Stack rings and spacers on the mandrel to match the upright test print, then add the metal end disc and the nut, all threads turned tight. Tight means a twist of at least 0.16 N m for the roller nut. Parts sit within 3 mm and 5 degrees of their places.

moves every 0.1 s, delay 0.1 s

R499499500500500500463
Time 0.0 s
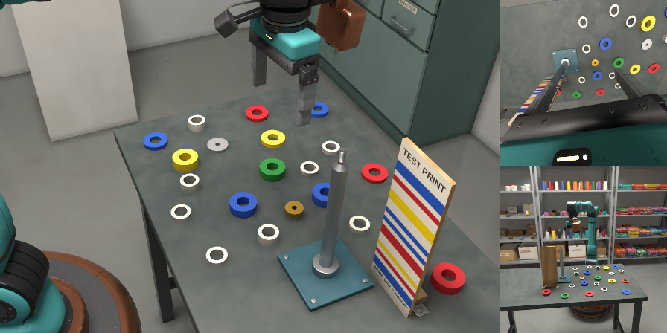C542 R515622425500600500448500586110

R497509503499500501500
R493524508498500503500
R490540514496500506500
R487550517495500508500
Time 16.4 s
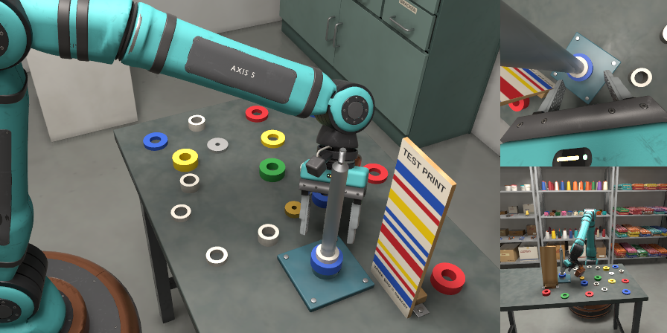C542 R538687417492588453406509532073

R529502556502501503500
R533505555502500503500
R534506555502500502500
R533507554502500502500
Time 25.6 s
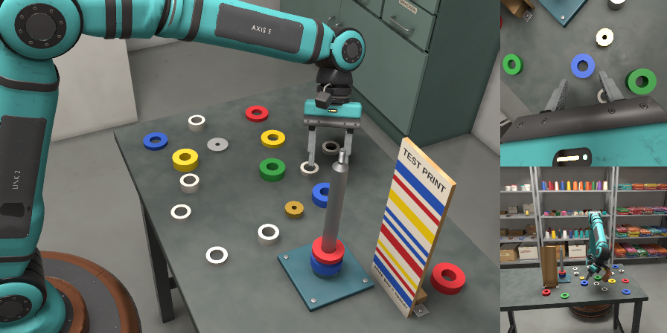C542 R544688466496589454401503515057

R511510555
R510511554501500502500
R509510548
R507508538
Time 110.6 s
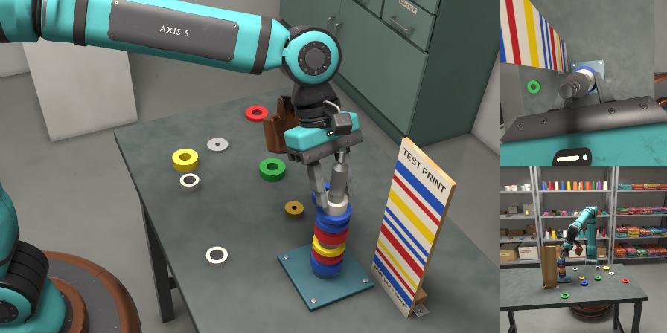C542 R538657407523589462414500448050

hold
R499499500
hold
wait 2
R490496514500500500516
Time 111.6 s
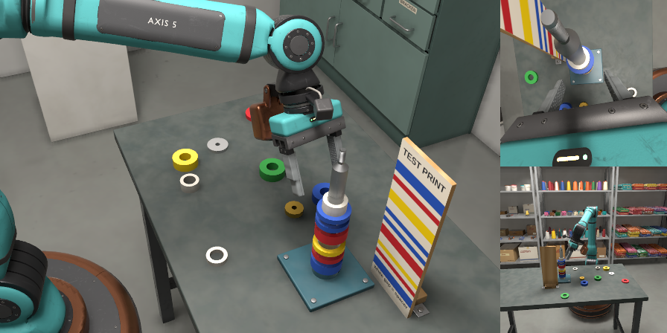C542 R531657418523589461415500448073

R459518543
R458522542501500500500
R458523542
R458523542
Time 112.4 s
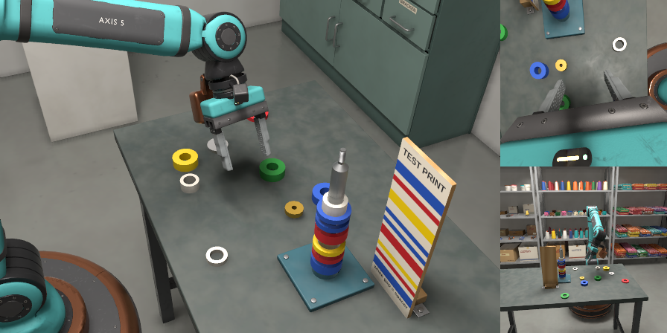C542 R501673449524589461414500448073

R458523542
R458524542
R459524542
R459524541
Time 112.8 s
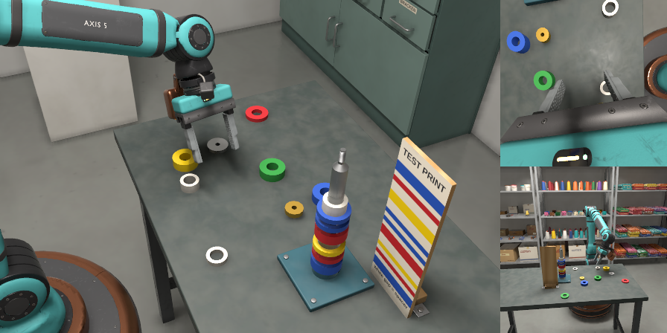C542 R485682465524589461414500448073

R460523541
R464521536
R470517530
R481510518
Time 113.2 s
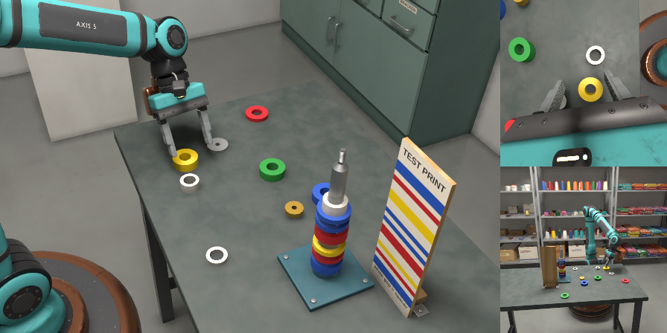C542 R472690479524589461415500448073

hold
hold
hold
hold
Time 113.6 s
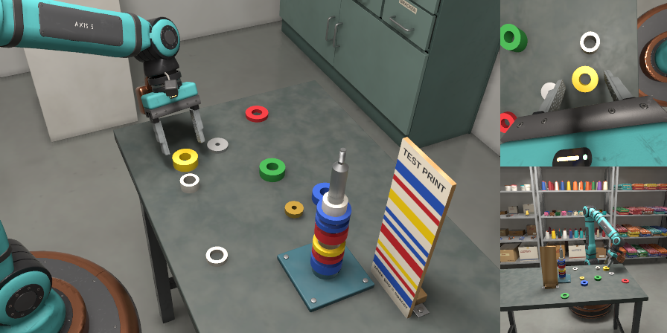C542 R468692483523589462414500448073

hold
R500500499
hold
hold
R500499499
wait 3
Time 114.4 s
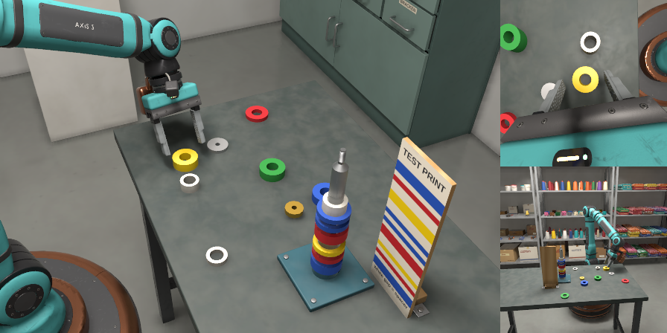C542 R469693482523590462414500448073

R499509500
R499518500
R499521500
R499515500
R499508499
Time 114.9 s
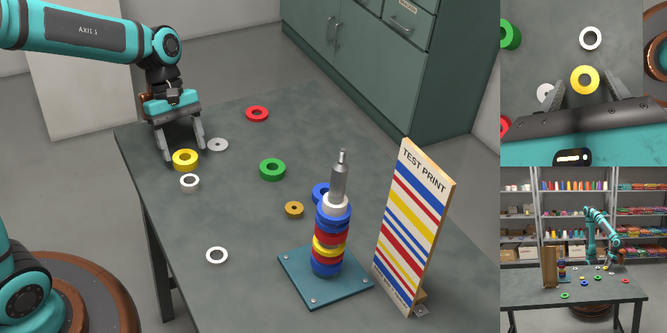C542 R469698483523590462414500448073

hold
hold
R500499499500500500472
hold
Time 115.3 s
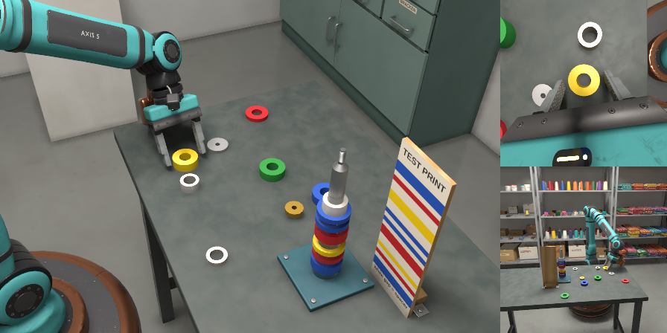C542 R468700482523590462414500448073

hold
R499499500
hold
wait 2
R500485499
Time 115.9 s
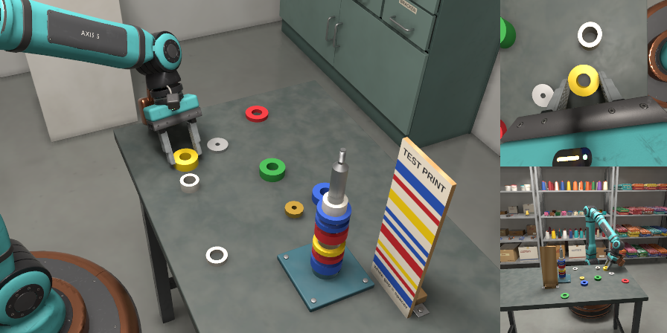C542 R468700482523590462414500448054

R502471497
R509461489
R518460478
R527459469
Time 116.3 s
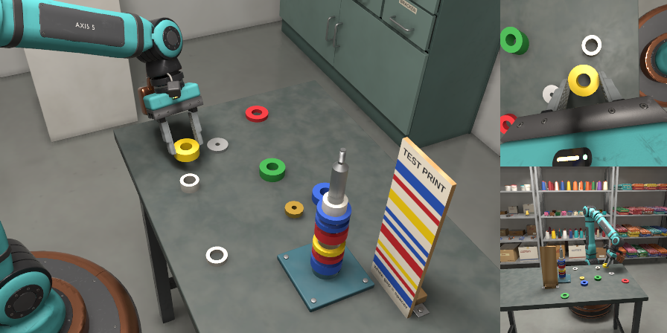C542 R471690480523590462415500448054

R532459464
R534459462
R534459461
R534458461
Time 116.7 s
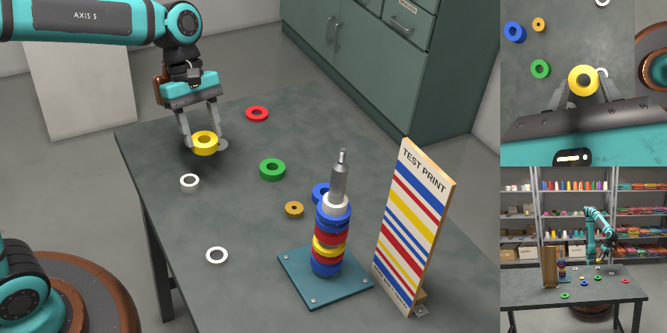C542 R482675467522590462414500448054

R534458462
R534458462
R534458462
R534458462
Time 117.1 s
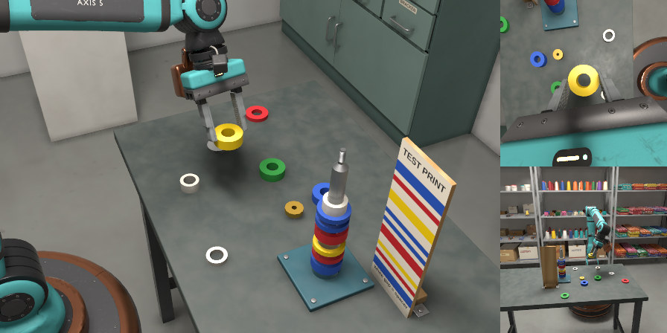C542 R495660453523590463415500448054

R534458463
R534458462
R534459462
R534459461
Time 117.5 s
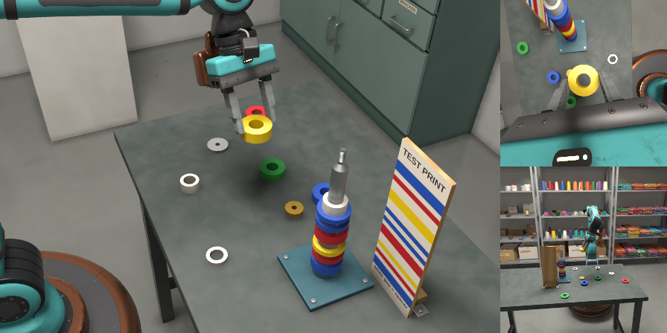C542 R508645440523590463415500448054

R535460461
R536462460
R536465459
R538472458
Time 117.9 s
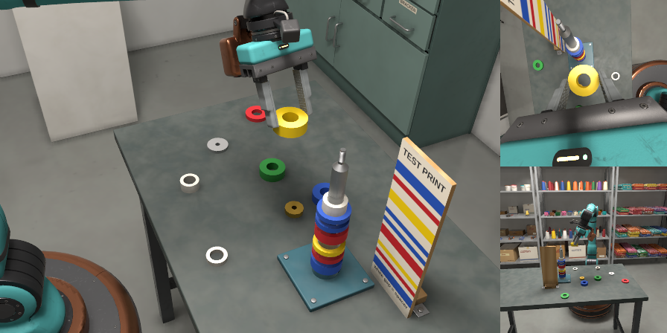C542 R521631425523590463415500448054

R539479457
R535491462
R527499470
R514502483
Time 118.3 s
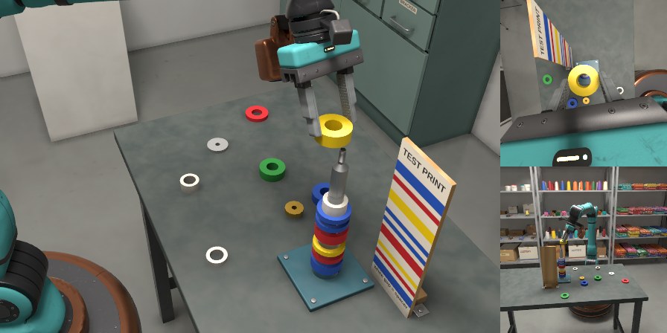C542 R535624410523590462415500448054

R505501493
hold
hold
hold
hold
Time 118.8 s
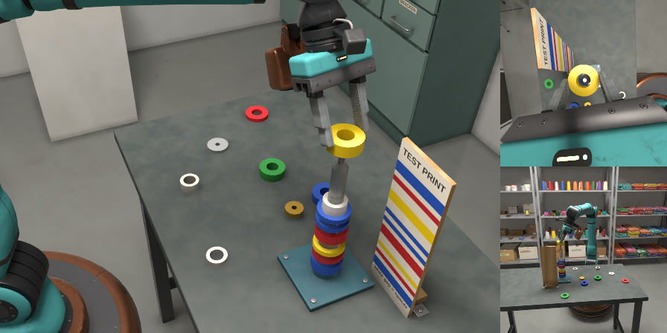C542 R538625407523590462414500448054

R498498502
hold
hold
hold
R498510500
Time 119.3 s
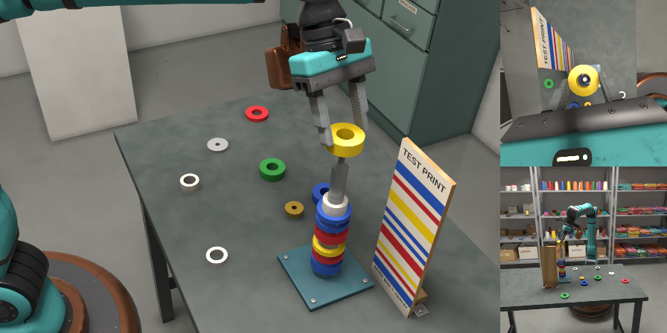C542 R538625407523590462414500448054

R498520500
R498527500
R498527500
R498530500
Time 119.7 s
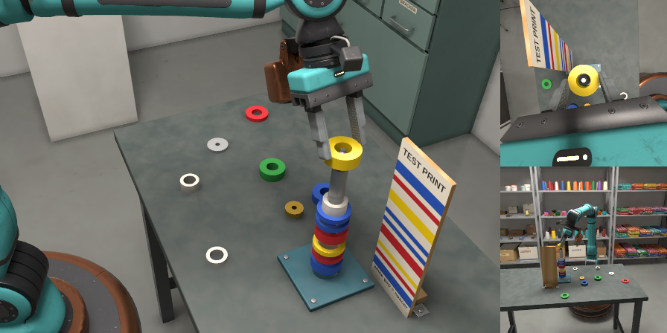C542 R538633407523589462414500448054

R499534500
R499536500
R499535501
R498527501
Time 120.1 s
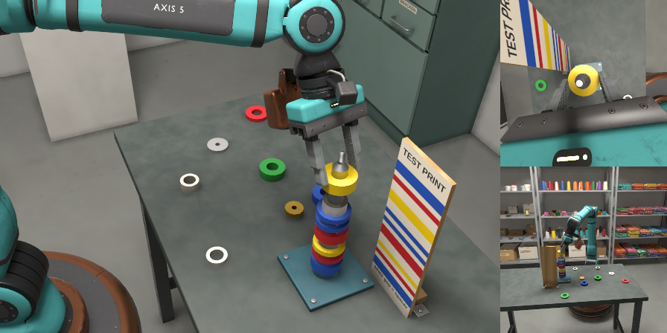C542 R538646407523589462414500448054

R498519501500500500519
R498509500
hold
hold
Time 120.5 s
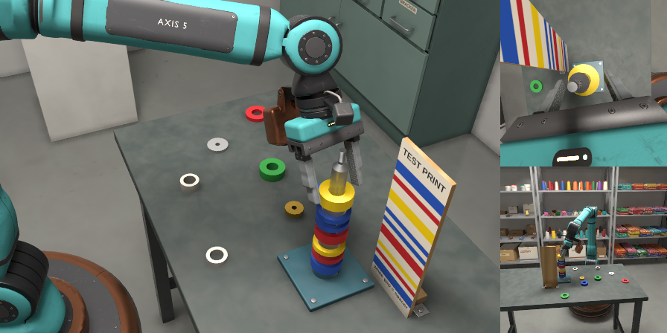C542 R538653407523589462414500448073

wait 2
R490496515
R481495528500500500484
R472498538
R468506537
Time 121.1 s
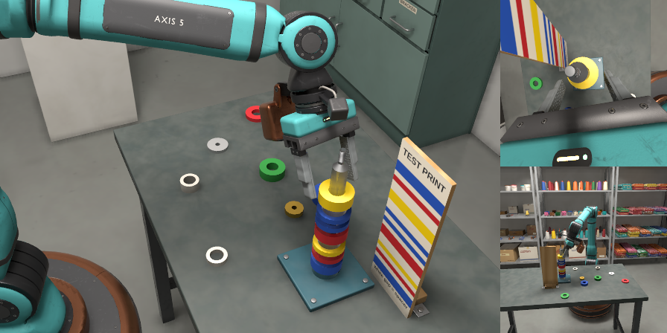C542 R535652412523589462414500448073

R463516536
R458524535
R455529534
R455530534501500500500
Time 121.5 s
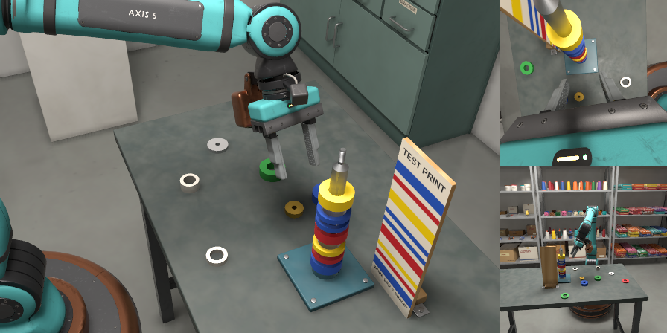C542 R522657425523589461414500448057

R455530534
R455530534
R455530534
R455530534
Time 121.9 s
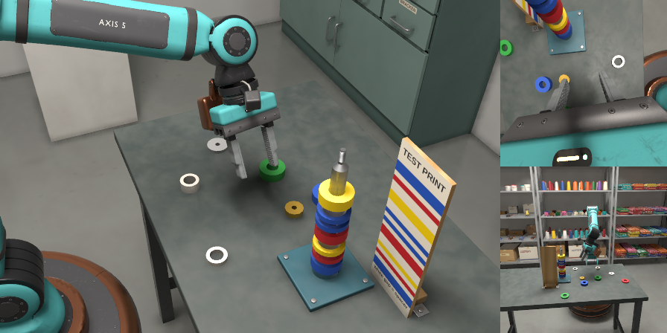C542 R505669438523589461414500448057

R455531534
R455531534
R455530534
R456529534
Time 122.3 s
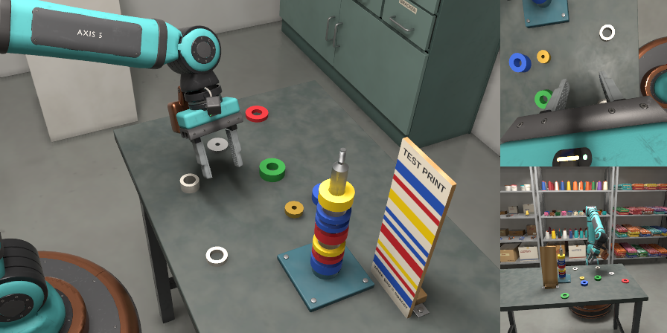C542 R489681451524589461414500448057

R461526530
R468522525
R480513515
R491505507
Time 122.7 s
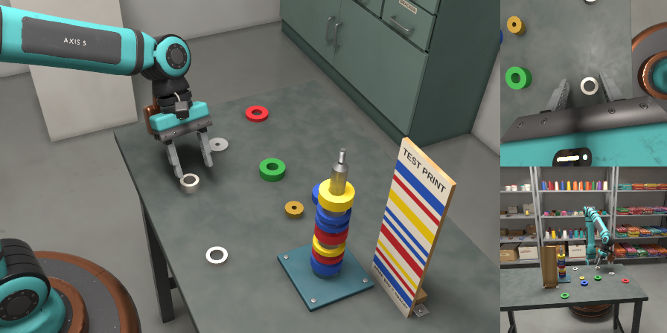C542 R474691462524589461414500448057

hold
hold
hold
hold
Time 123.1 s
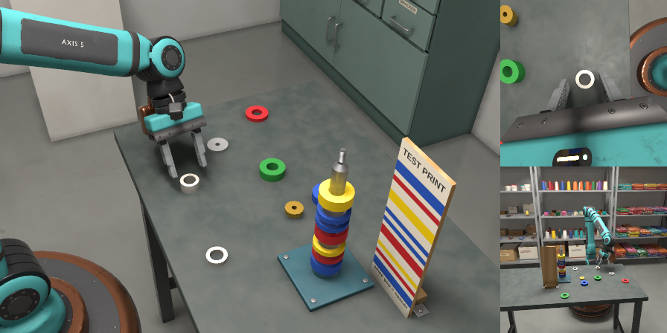C542 R472692464523590462414500448057

R500499499
hold
R500499499
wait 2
R499509500
R499518500
R499521500
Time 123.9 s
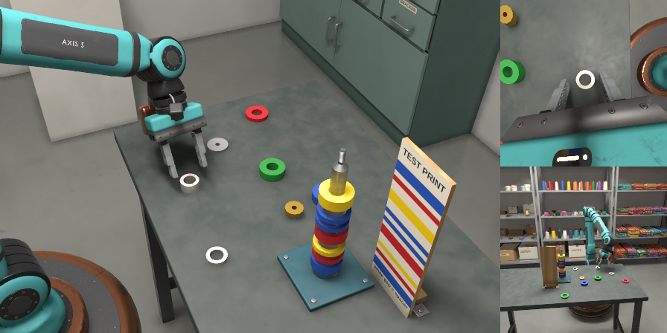C542 R472693464523590462414500448057

R499516499
R499508499
hold
hold
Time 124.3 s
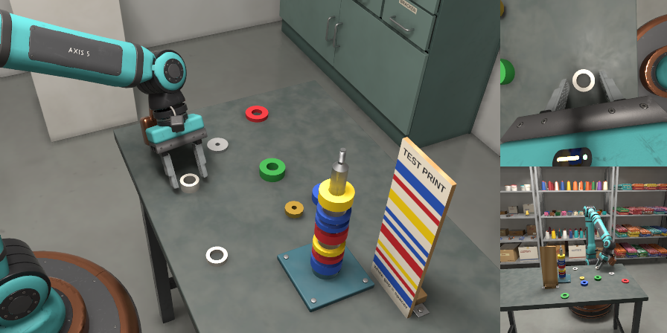C542 R472700464523590462414500448057

R499499500500500500472
hold
hold
hold
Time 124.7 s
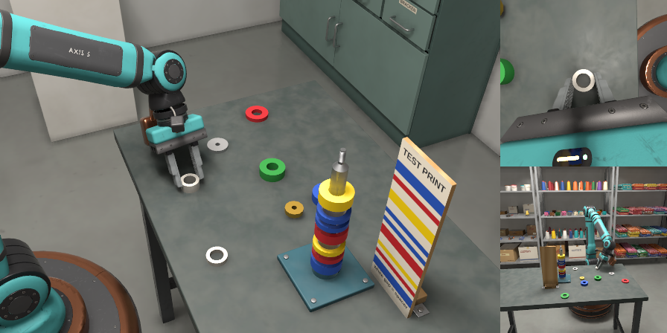C542 R472700464523590462414500448039

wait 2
R500485499
R502470498
R510457490
R519454482
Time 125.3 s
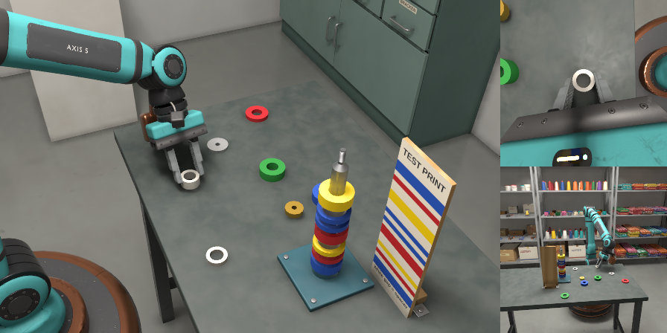C542 R473695464523590462414500448039

R528454474
R533455471
R535456469
R535456469
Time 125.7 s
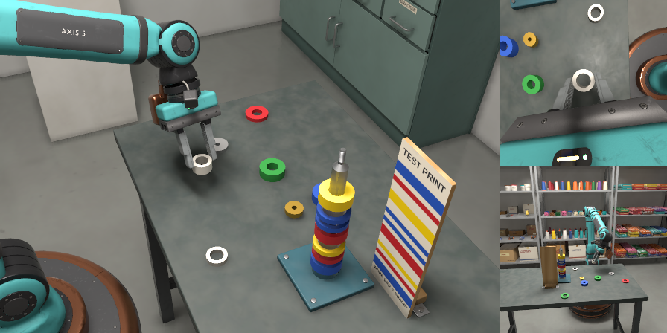C542 R482679456522590463414500448039

R534455468
R534455468
R535455469
R535456469
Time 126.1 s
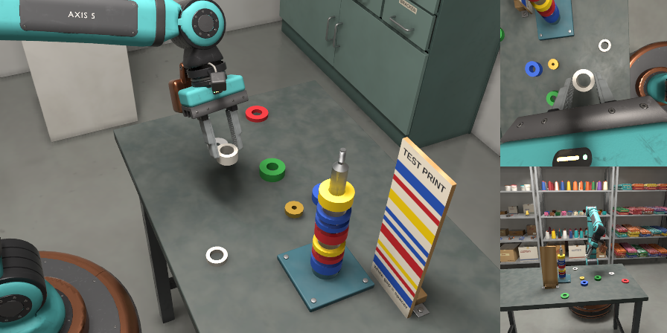C542 R495662444522590463414500448039

R535456469
R535456469
R535456468
R536457468
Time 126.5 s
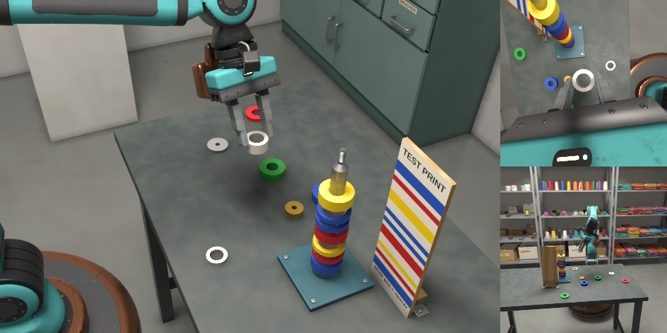C542 R508646433522590462414500448039

R536458467
R537461467
R540467465
R541475464
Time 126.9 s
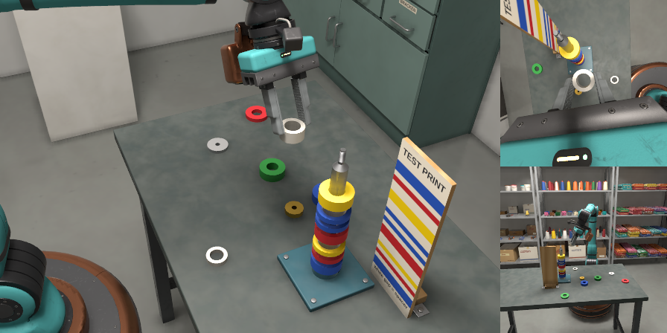C542 R522631421523590462414500448039

R537487467
R529495474
R516500485
R506500494
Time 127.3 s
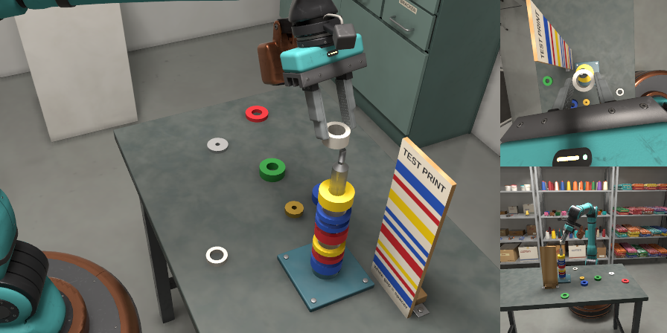C542 R536625409522590462414500448039

hold
hold
hold
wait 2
R498498501
